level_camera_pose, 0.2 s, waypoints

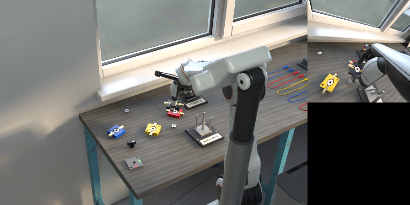R 92 1005 1388, -17 98 5, 20 -2 98, 33, tips 22 29 176, 21 103 178, 9 64 89, -14 60 79, -31 59 72. Base. Camera 1128, 0 59 81, 100 0 0
R523751597483598505520498598033t500500500i500500500m500500500r500500500l500500500 B500500500

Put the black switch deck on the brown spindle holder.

R532746593482598501500499600018t501515497i502486497l501500501 B500501500
